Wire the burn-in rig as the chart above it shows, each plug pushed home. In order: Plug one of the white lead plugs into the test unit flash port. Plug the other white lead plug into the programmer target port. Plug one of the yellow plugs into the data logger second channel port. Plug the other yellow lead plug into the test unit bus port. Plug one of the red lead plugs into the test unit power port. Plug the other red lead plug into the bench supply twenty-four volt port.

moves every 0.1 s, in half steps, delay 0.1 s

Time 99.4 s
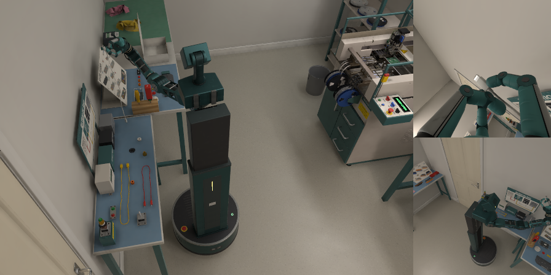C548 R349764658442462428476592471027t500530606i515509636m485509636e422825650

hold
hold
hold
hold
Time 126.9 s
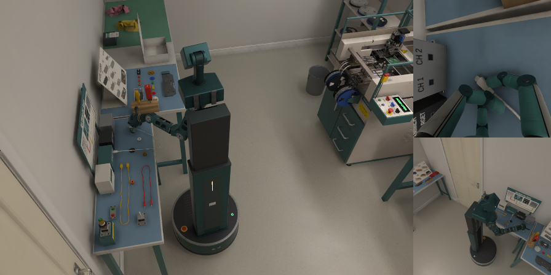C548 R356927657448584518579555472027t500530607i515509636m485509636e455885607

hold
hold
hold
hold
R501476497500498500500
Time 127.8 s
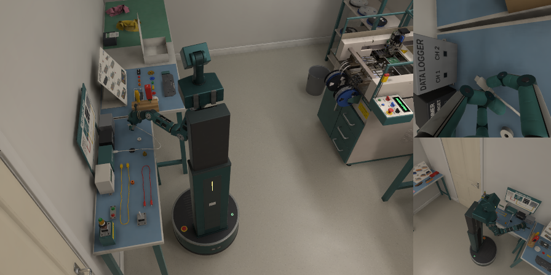C548 R357916653445582514577557471027t500530606i515509636m485509636e458886605

R503448447492490513500
R488460443499480510500
R471472442507470507500
R461482442513466508500
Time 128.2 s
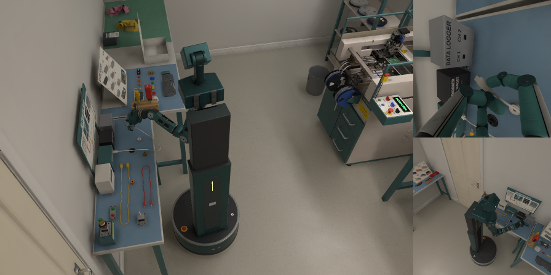C548 R355907641438578505576562481027t500530606i515509636m485509636e460887602

R456490445516464509500
R457506449514464503500
R462524461511466495500
R473542477504472485500
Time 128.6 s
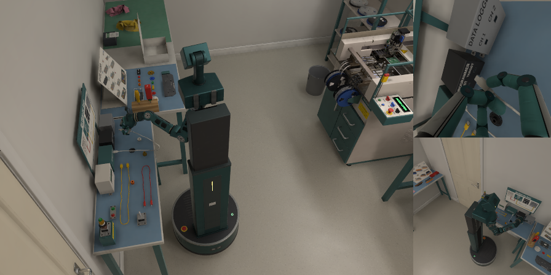C548 R347908630436577497577564506027t500530606i515509636m485509636e455885604

R481552493500478478500
R481542501498488482500
R478526500499494491500
R476516497
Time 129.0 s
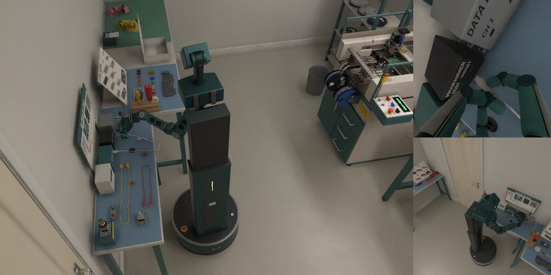C548 R342917629446584490582555515027t500530606i515509636m485509636e447882607

R478510496
R485506496
hold
hold
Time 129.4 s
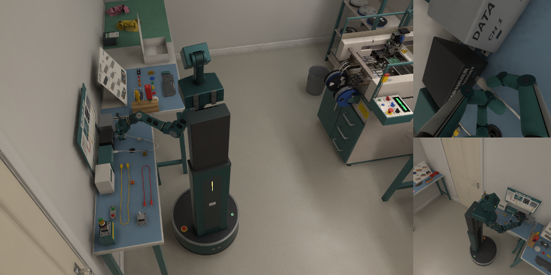C548 R339919628446584490582555515027t500530606i515509636m485509636e444880608

hold
hold
R496500501
R487500499499502498500
R484500498
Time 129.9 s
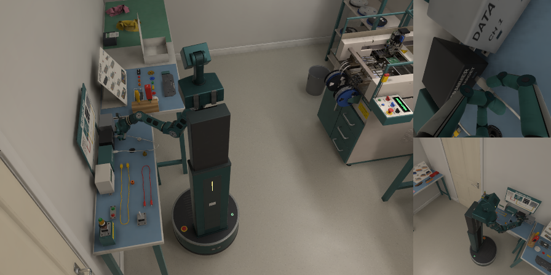C548 R338919628446584490583555514027t500530606i515509636m485509636e443880608

R487498499
R491498501
R493498500
R494498499501500502500
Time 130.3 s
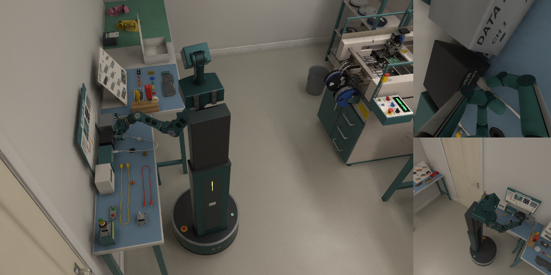C548 R337919628447584490583554514027t500530606i515509636m484509636e442879609

hold
hold
hold
hold
R492498498
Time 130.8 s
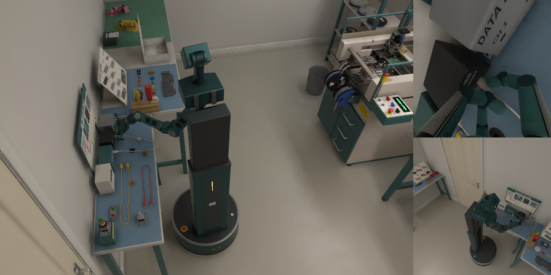C548 R337919628447584491583554514027t500530606i515509636m485509636e442879608

R487498499
hold
R490498499
hold
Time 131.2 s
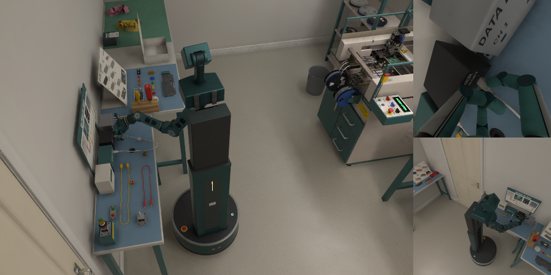C548 R336919628447584491583554514027t500530606i515509636m484509636e441879608

hold
hold
R487498499
hold
hold
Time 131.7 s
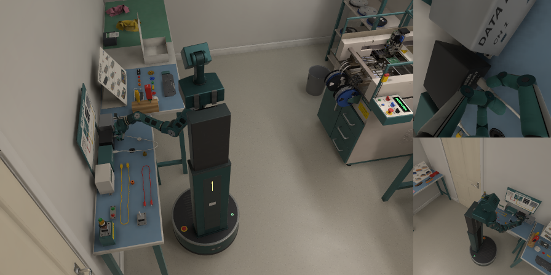C548 R336919628447584490583554514027t500530606i515509636m484509636e441879609

R487498499
hold
hold
hold
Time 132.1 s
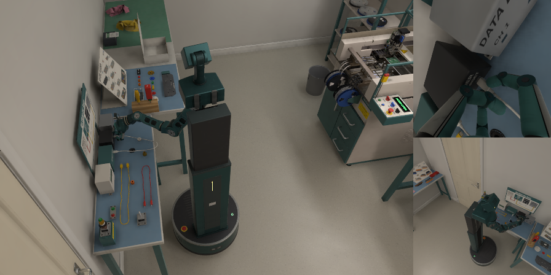C548 R336919628447584491583554514027t500530606i515509636m484509636e441879609

hold
hold
R494498499
R497500499
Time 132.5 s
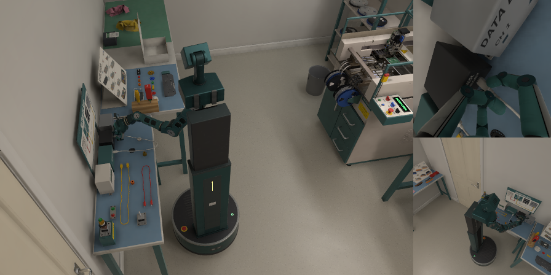C548 R336919628447584491583554514027t500530606i515509636m484509636e441879609

hold
R498500501
hold
hold
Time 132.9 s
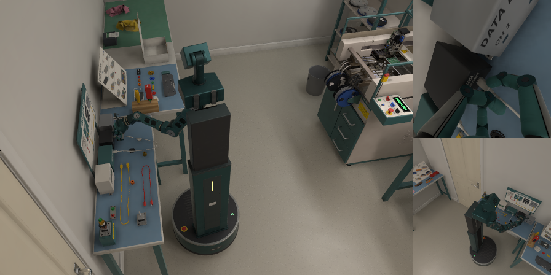C548 R336919628446584491583554514027t500530606i515509636m484509636e441879609

Ri496498495m504497495
Ri513507509m488507509
Ri512507508m490506508
Ri509505508m492505508
Rt500500499i498499505m502499505
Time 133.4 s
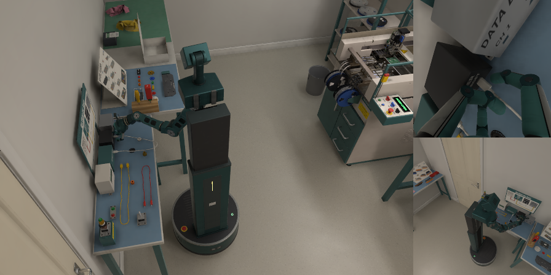C548 R335919628446584491583555514041t500530606i525514644m476514644e441879609

Ri492495504m507496504
Rt500499500i492495503m508495503
Rt500500501i496498504m504498504
Ri500500505m500500505
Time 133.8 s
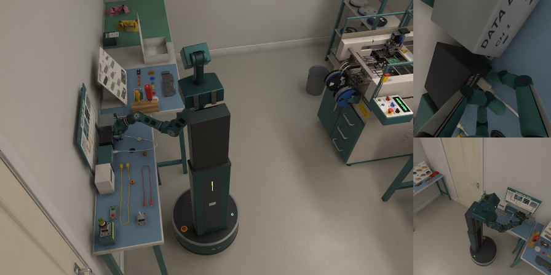C548 R335919628446584491583555514030t500529606i518510649m482510648e441879609

hold
hold
R513498501
R524494503
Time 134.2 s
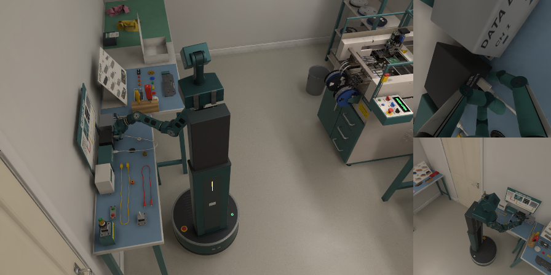C548 R336919628446584491583555514033t500530607i519511653m481511653e442879608

R529494504
R527494504
R516498502
R506500501
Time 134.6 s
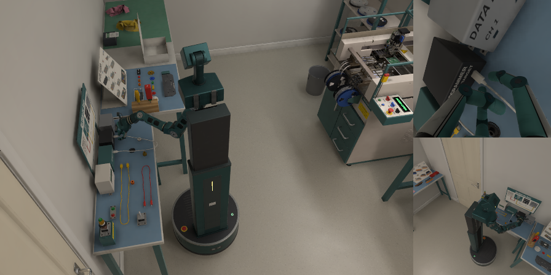C548 R341918629446584491583555514033t500530607i519511653m481511653e446881608

hold
hold
Ri483490495m516491495
Ri478487487m522487487
